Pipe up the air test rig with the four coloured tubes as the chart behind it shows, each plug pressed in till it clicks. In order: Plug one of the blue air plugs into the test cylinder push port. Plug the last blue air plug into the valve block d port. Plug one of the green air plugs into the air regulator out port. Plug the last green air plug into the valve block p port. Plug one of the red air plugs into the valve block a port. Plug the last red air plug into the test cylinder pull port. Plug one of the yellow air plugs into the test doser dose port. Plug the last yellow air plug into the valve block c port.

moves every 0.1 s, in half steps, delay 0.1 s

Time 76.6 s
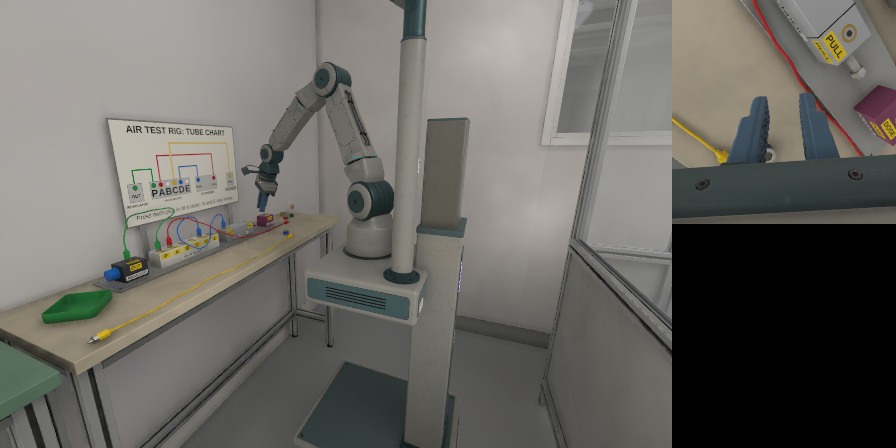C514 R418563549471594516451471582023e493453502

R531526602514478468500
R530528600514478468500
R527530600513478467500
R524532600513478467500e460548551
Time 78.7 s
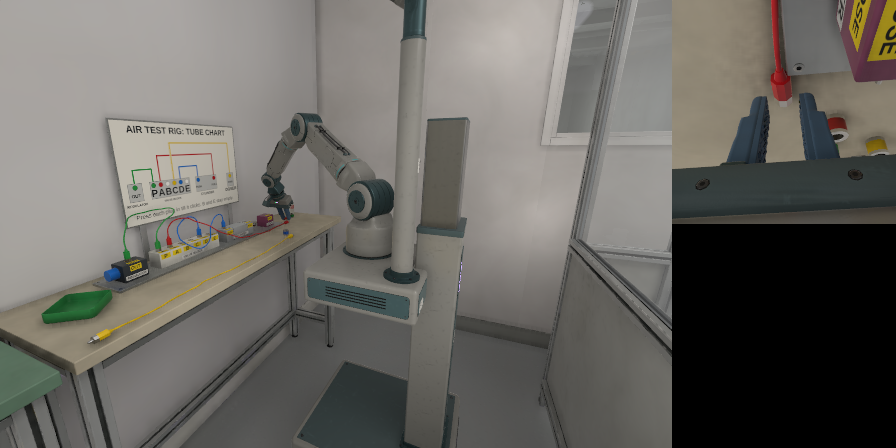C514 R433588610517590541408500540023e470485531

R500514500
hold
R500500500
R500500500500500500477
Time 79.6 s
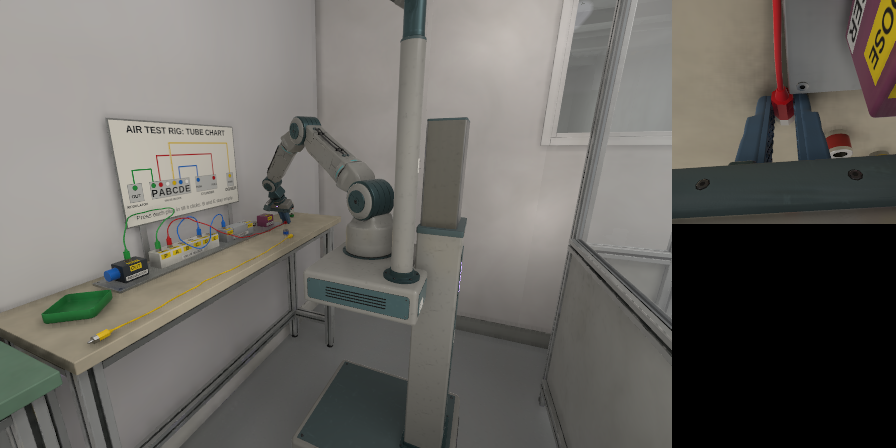C514 R434593610517590541408500539015e469487532

R509462486500504506500e524468491
R511450482497510514500
R514446482492518521500
R512450484487522528500
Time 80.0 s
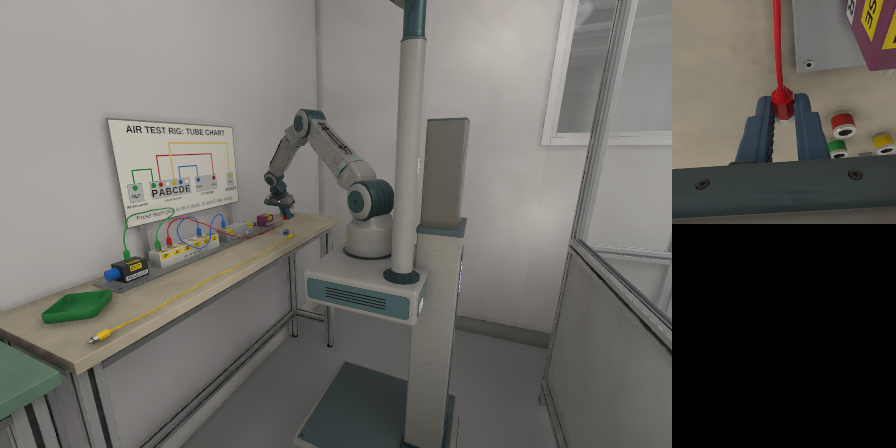C514 R435585608513591539410495543015e473482530

R511450482487524531500
R507452480489524532500
R504454478489524532500
R500456473489524532500
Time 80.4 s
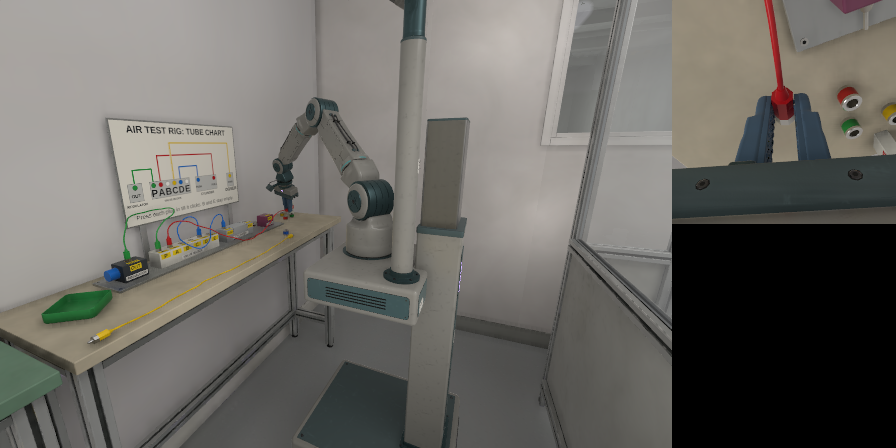C514 R437575604499595530421481558015e484473529

R497458470489524532500
R490464466489524532500
R485468463487524531500
R479474462487524531500
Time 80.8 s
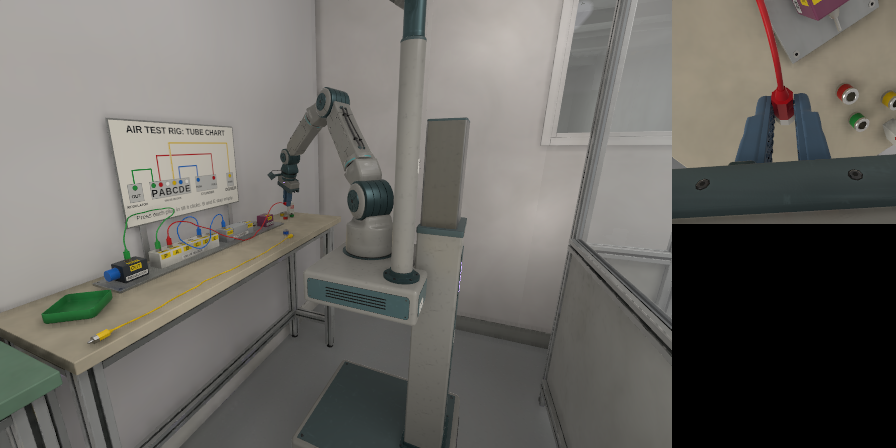C514 R436567598482595524438470572015e493466526

R475476461489524532500
R472484461489524532500
R471486459489524532500
R469492460489524532500
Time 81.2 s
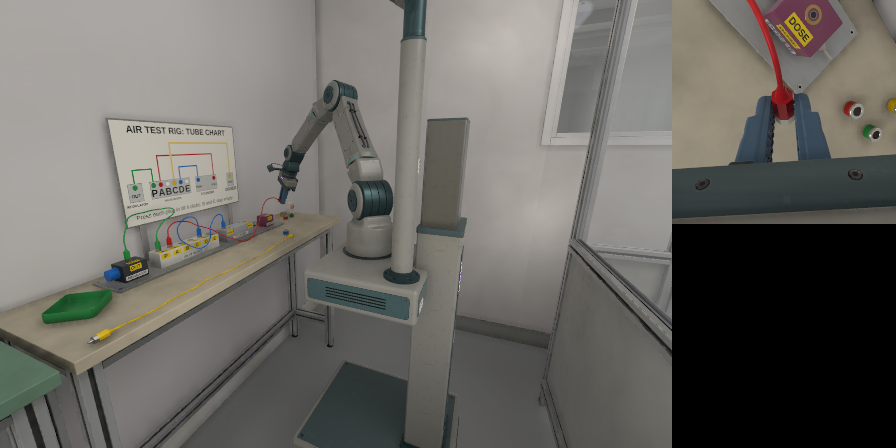C514 R432563591468592521456466583015e499461522

R466492460489524532500
R466494460489524532500e534494504
R466492460489522532500
R466494460489522532500
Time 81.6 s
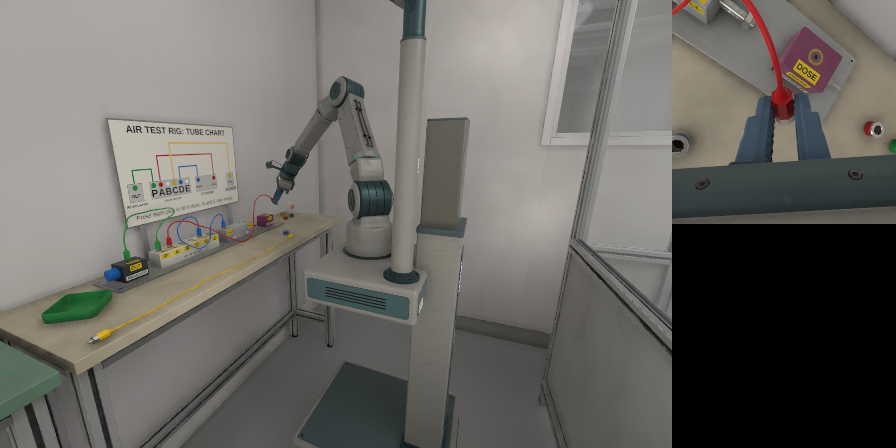C514 R425561583452585521478466591015e505459521

R463496460489524532500
R462496462489524532500
R462496464489524532500
R460496466489522532500
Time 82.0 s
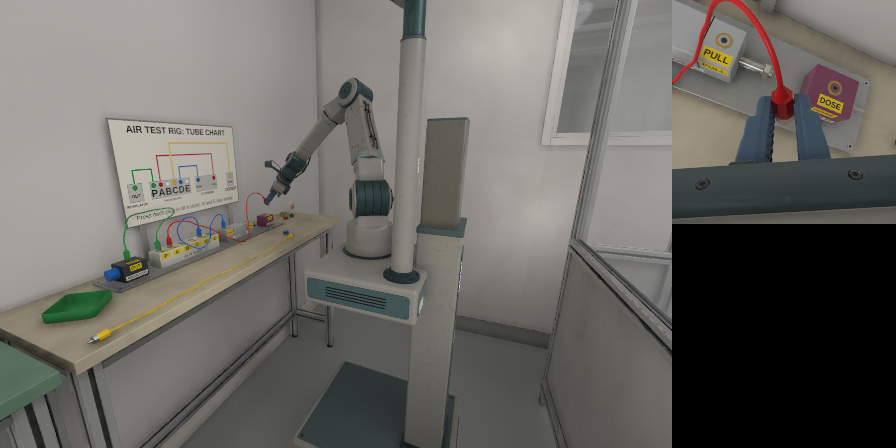C514 R418560575438575523501471596015e512460525

R459496464490522531500
R457498468489524532500
R456500473489524532500e525564566
R454502480489524532500
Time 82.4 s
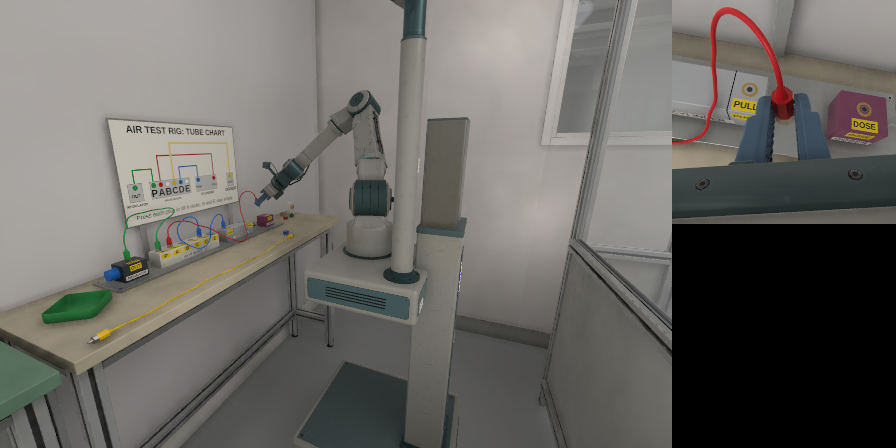C514 R409559567427561530525483595015e521468535

R450504484490524531500
R447518489492522529500
R445532493493518525500
R458542498495510515500
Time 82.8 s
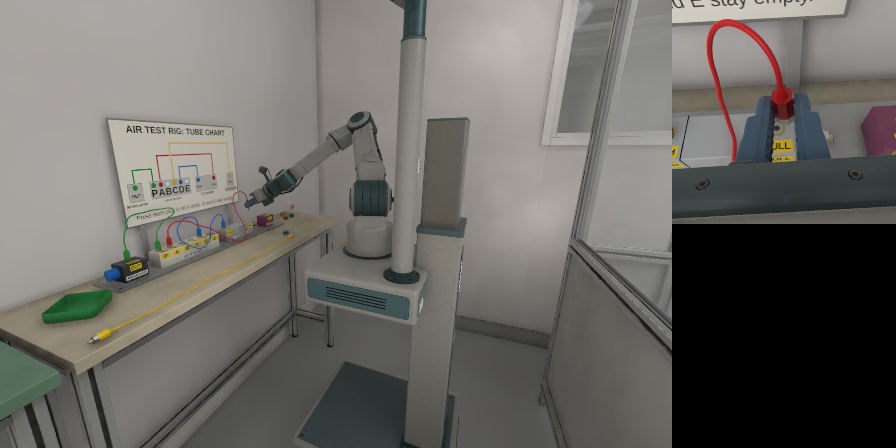C514 R399562564421548539542497591015e521484549

R474540502498504507500
R490526501
hold
R500502500
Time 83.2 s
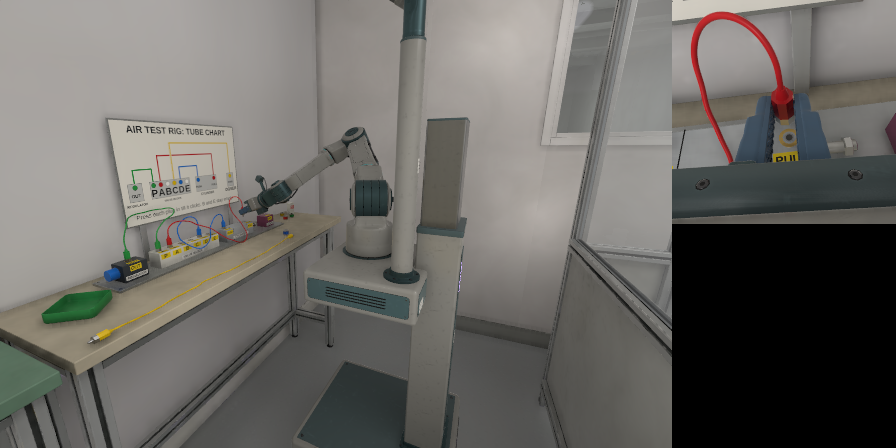C514 R394568565420544541545500589015e516497556

hold
hold
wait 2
R501504499
R503508497
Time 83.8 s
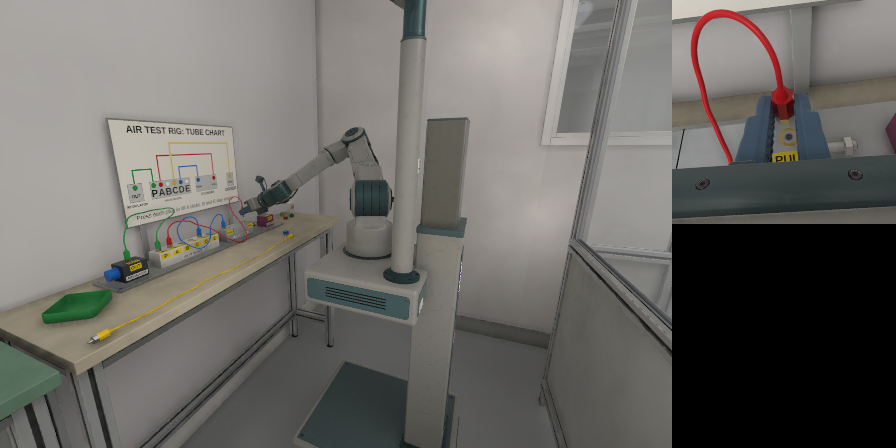C514 R395568565420544541545500589015e516497556

R504512499
R506512500
R506510500
R504510499
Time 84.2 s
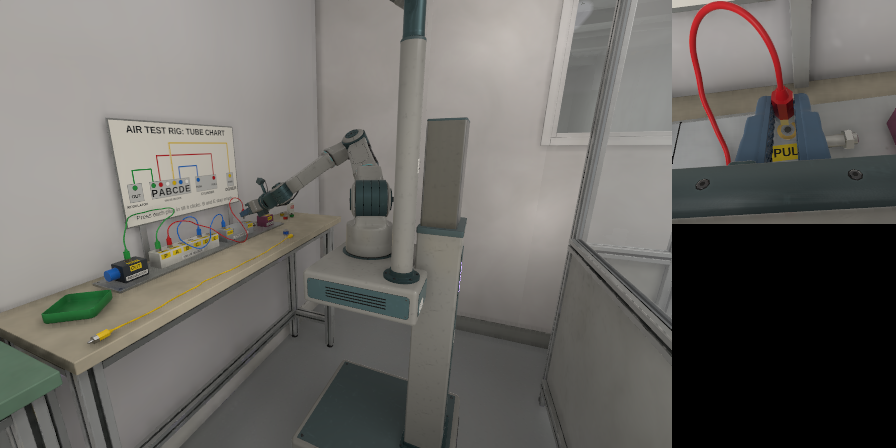C514 R395571564420544540545500589015e516499557

R500512500
R497512500
R496512501
R496510501
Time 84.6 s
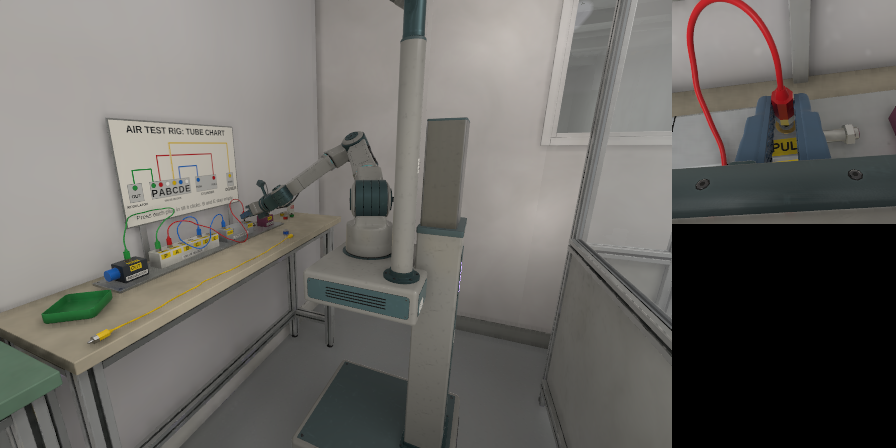C514 R395573564420544541545500589015e516501558

R496510501
R497512500
R497516500
R497518500
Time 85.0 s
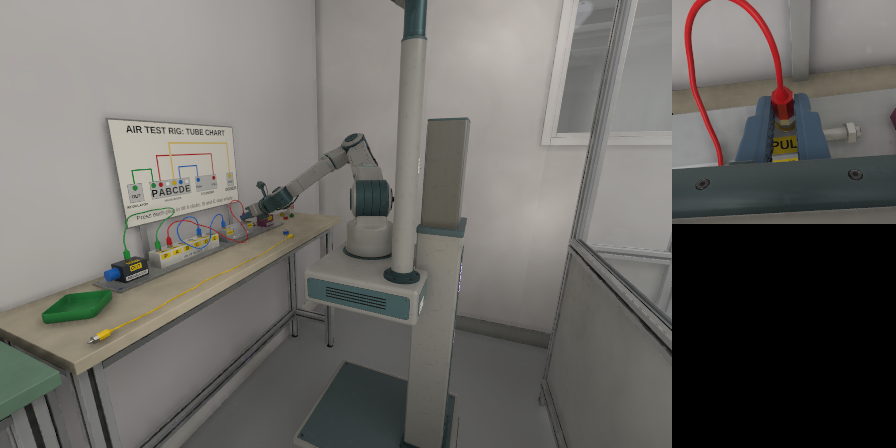C514 R395574564420544541545500589015e515503559

R497520500
R497524500
R497528500
R497526500
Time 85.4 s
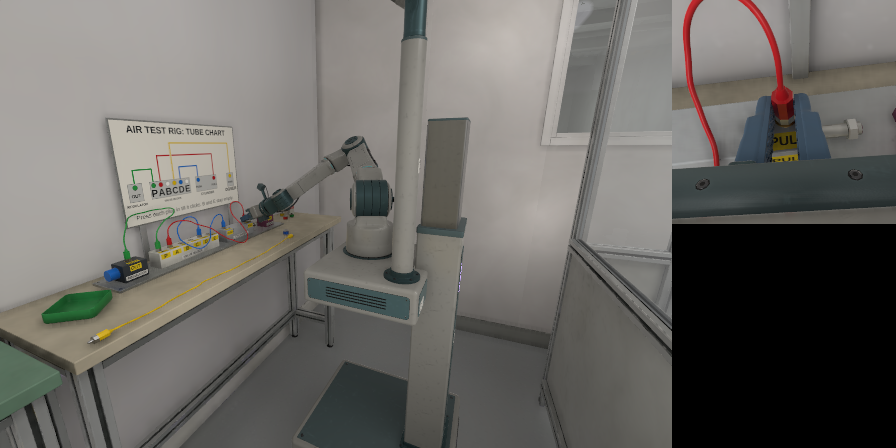C514 R395576564419543541545500589015e516505560

R499502501500500500500
R497502500497500497500
hold
hold
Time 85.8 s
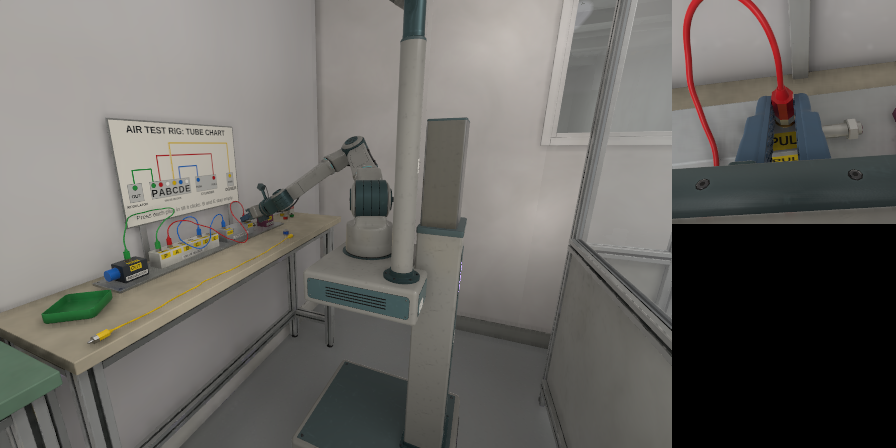C514 R395576565420543541546500589015e516505560

R497502500
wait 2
R497502500499498499500
R497498500
hold
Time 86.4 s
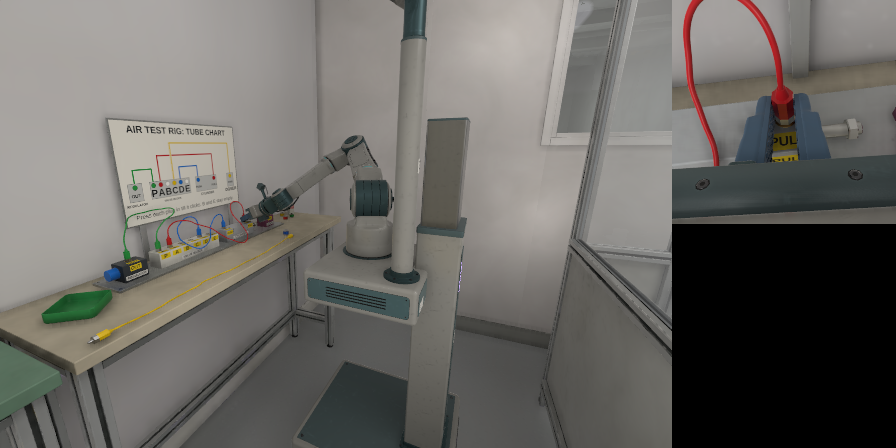C514 R395576565420544541545500589015e515505560

hold
R497498500500500500510
R497498500500500500508
hold
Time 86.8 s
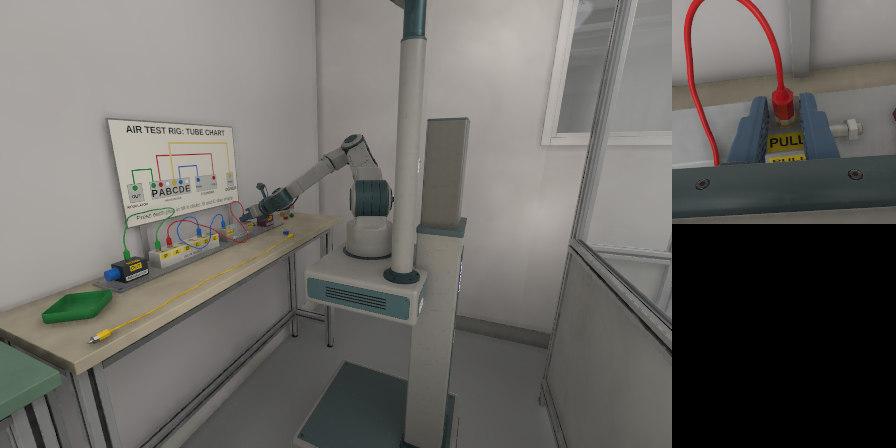C514 R395576565420545540545500589024e515504559

hold
R506496497
R522490488
R539480480501498499500
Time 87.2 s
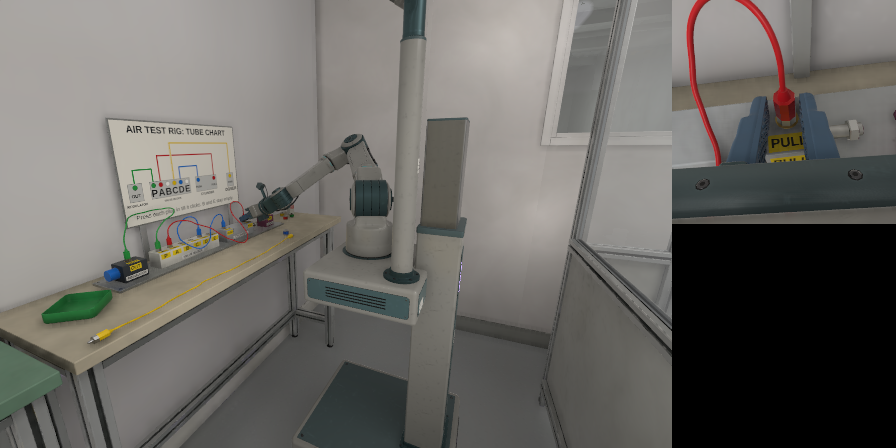C514 R395575564420545540545500589023e515503559

R548474475505492490500
R548474478507484480500
R540478482508478473500
R535484487510476469500
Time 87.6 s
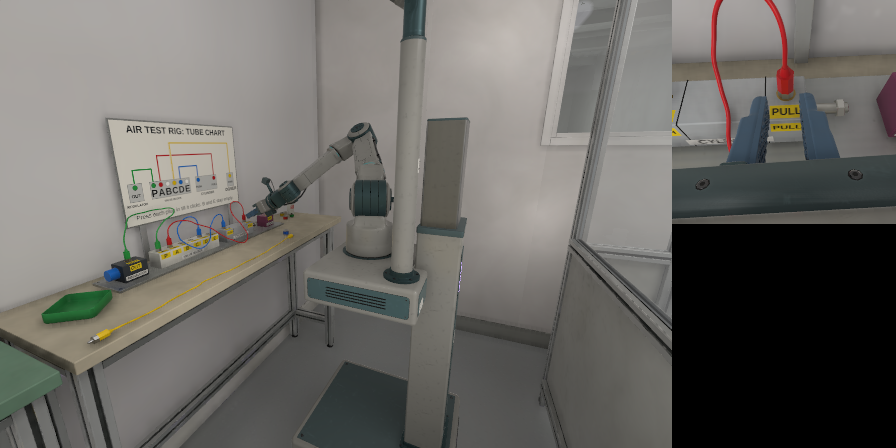C514 R405570560421550536538493592023e522493555

R530486489510476469500
R529486487511476471500
R530486489511476471500
R530488491511476468500
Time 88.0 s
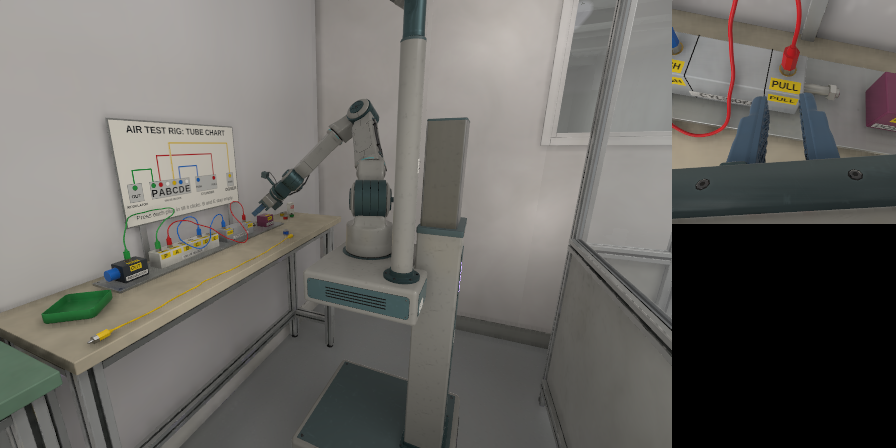C514 R411568557427563528519480596023e521474541

R529486490511476468500
R530486491510476469500
R531488493510476469500
R531490493510476469500
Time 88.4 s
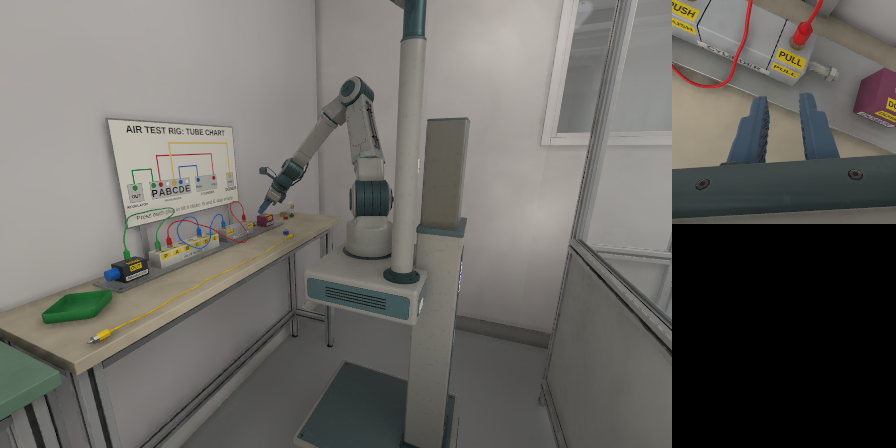C514 R417565555438575521497471596023e513460524

R530492491511474471500
R533496492511476471500
R534504493511476471500
R533508492511476468500
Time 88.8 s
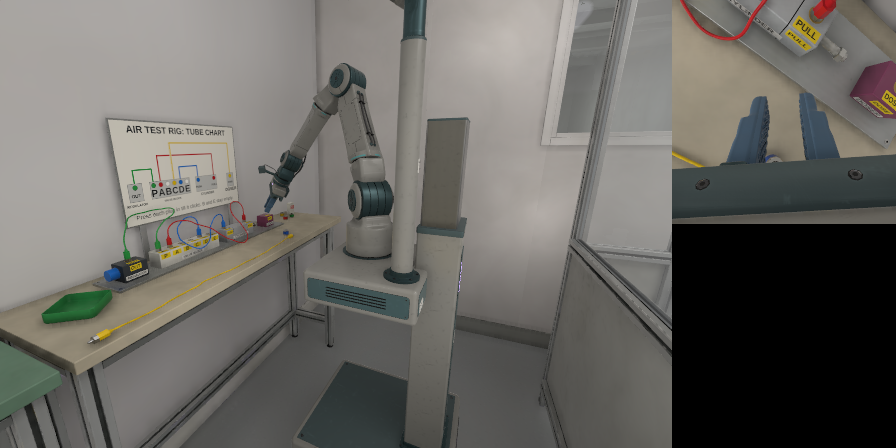C514 R423564554449584518477466591023e505452508

R533512494511476468500
R530514494510476469500
R529516493511476471500
R529518493511476471500
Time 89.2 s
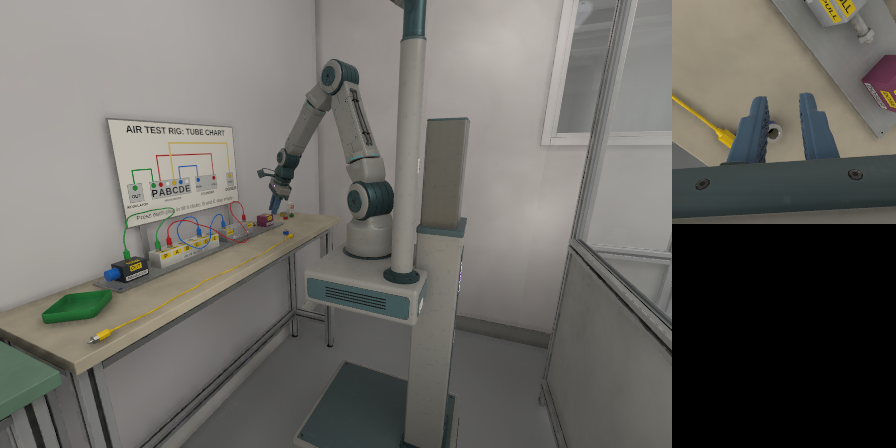C514 R429566553465592518455466583023e499451501

R527520491513476469500
R527522494510476469500
R524522494510476469500
R524522494511476471500
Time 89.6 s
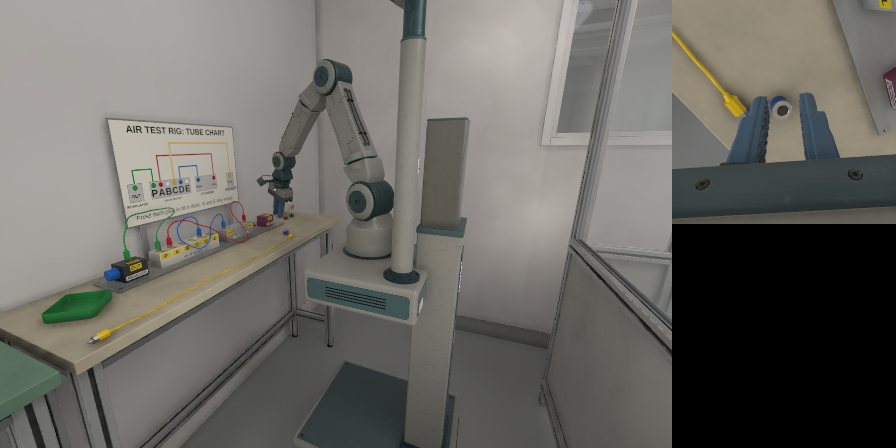C514 R435570551483596521433473569023e493451498

R523524492513476469500
R524524494513476469500
R523524495510476469500e469510496
R523524495510476469500e470512497
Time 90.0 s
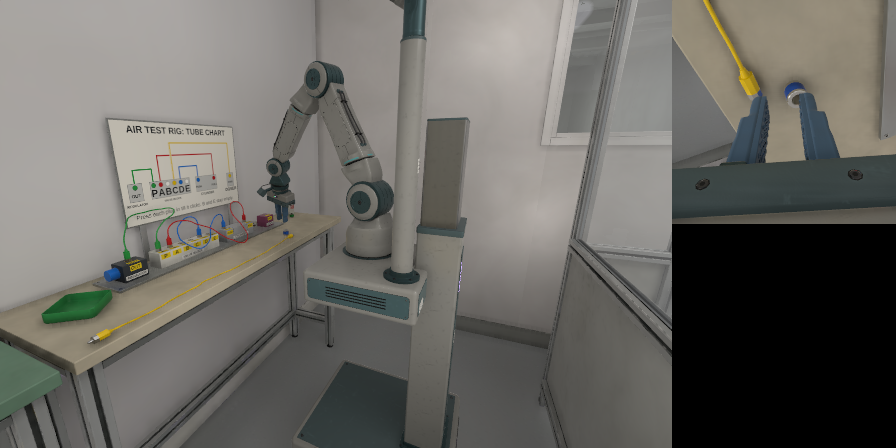C514 R440575550498596528418483554023e487453496

R521524494510478472500e468512494
R519522494510480475500
R517520495509484481500
R516516496506488486500
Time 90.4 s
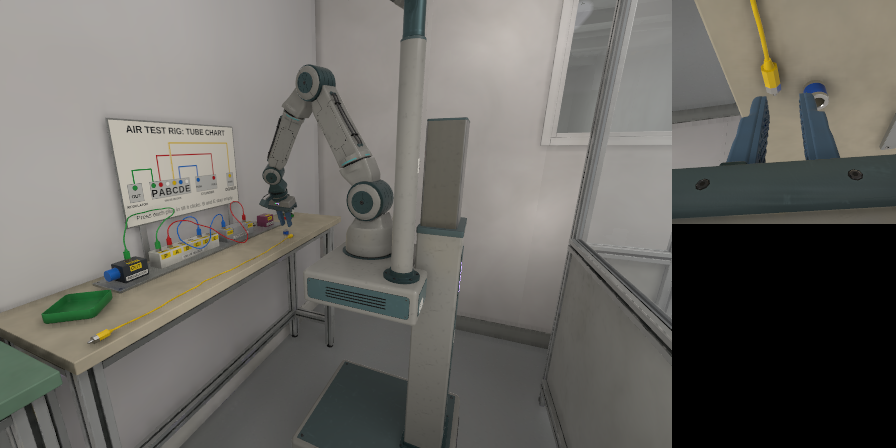C514 R444580549511593535408496540023e481455495

hold
R504502499500498497500
hold
hold
R500502503
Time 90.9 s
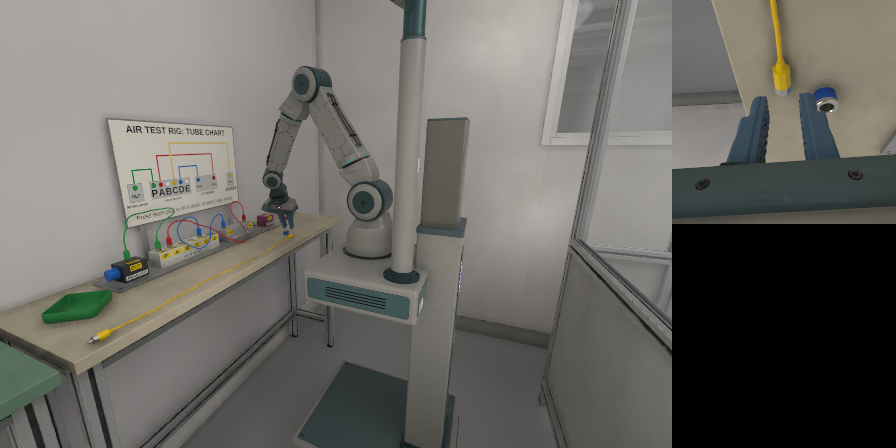C514 R446582548514592537407500536023e478456493

R505518509500504500500
R508534514500506500500
R508542514
R504540510
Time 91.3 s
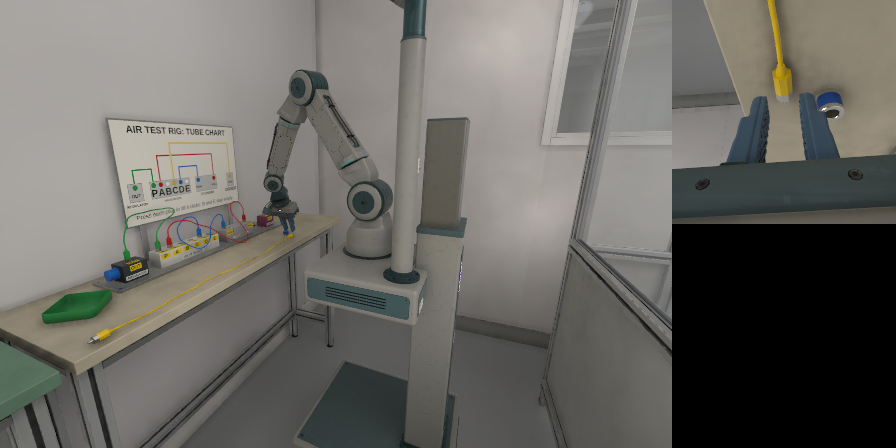C514 R447586550515592537408500538023e475458495

R503534503
R500526500
R499514499
hold
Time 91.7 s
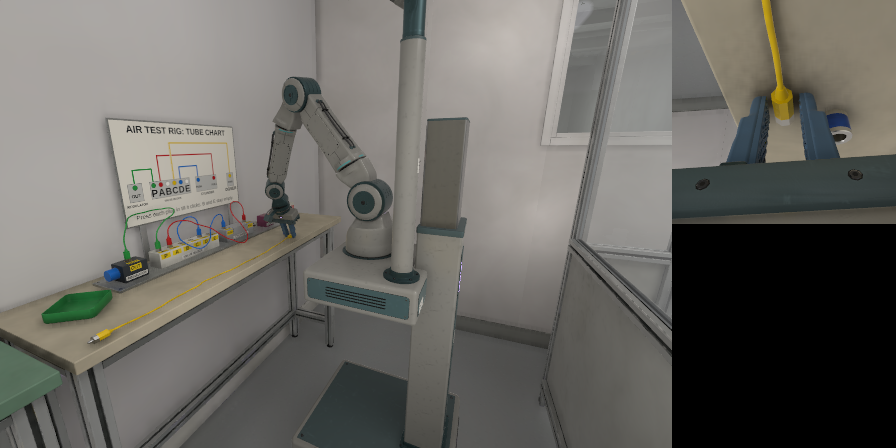C514 R447592551515592537408500539023e470462497

hold
R501500501500500500477
hold
hold
R500500500
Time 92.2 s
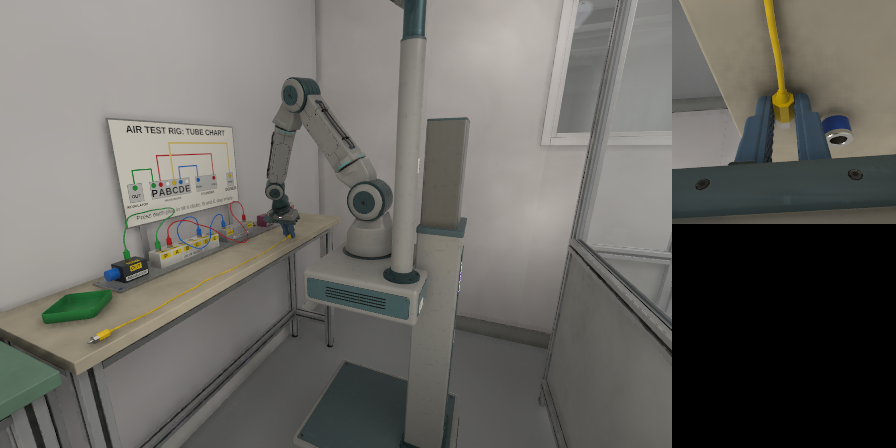C514 R447593551515592537408500539015e469463497

R499490501
R496472504499500501500
R494454508491502505500
R493442510482506513500
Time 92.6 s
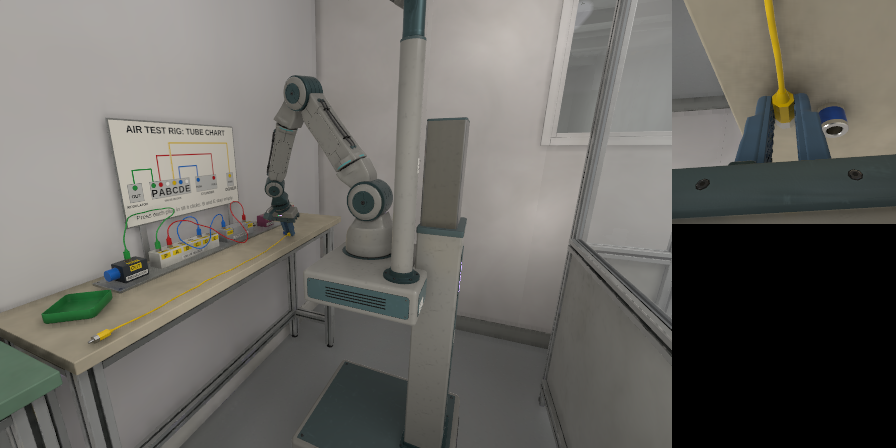C514 R447589552515592536408500539015e471461497

R494440511474508519500
R492440512471508521500
R491444517468508521500
R486448521468508524500
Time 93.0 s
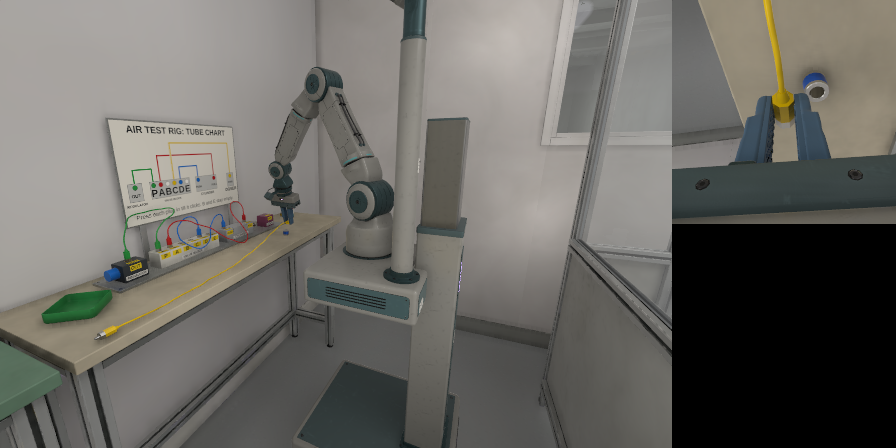C514 R445577554505598519410496544015e486455502

R482450528468508524500
R480454532468510524500
R477460537466510523500
R476468541468508524500e530524562
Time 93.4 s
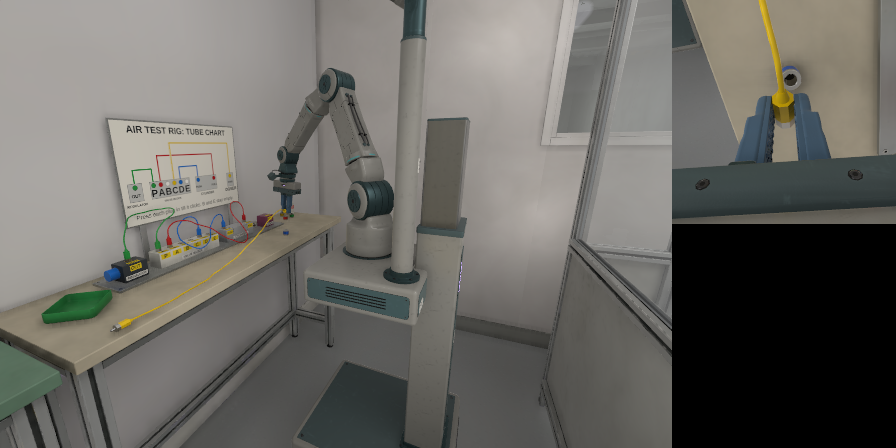C514 R442567559489599497414492551015e496455510

R474474546468508524500
R475480547468510524500
R472486550469510523500
R471490551469508523500
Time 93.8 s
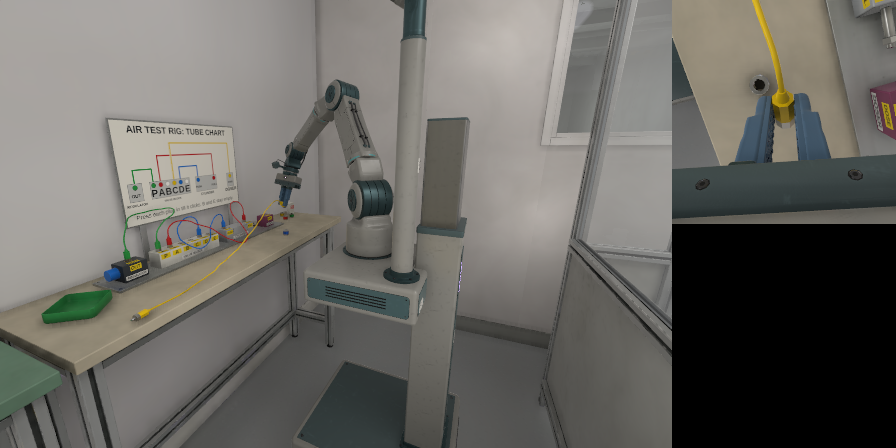C514 R436562569473593476419491558015e501461523

R470492550469508523500
R468492548468510524500
R464492547468510524500
R464496547469510523500
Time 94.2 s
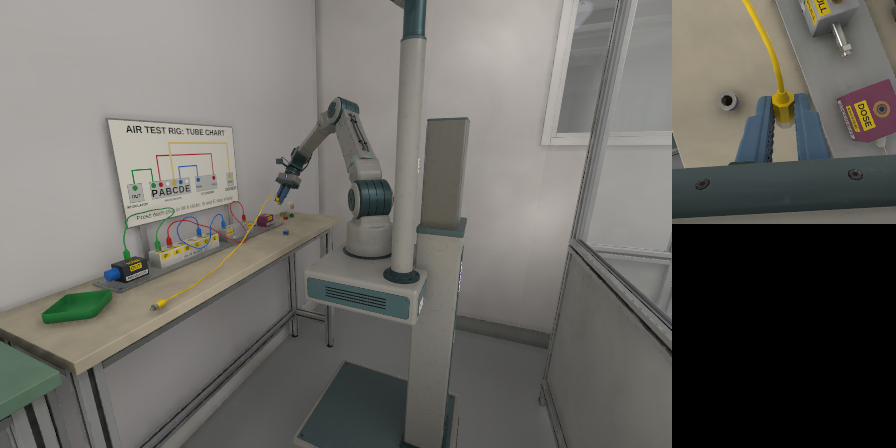C514 R431560577459583461423492563015e502472537

R458498544469508523500
R457500539469508523500
R454502539468510524500
R452504536468510524500
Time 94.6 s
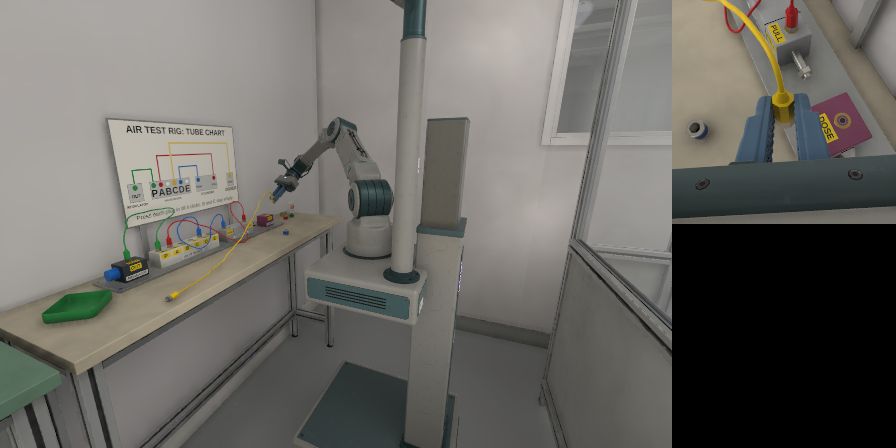C514 R422559587444562446429496570015e501489550

R450512535472510523500
R448524532477508519500
R456536526482506513500
R468542516
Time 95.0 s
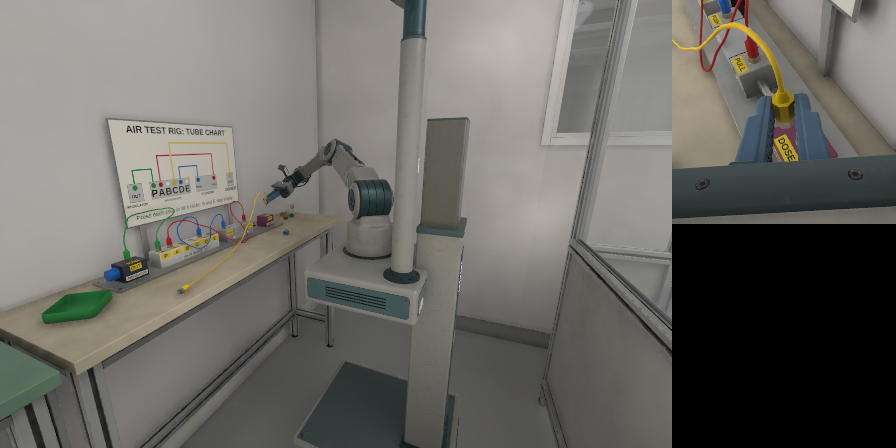C514 R413561594433545440433499574015e498508558

R483532508
R494516503
hold
hold
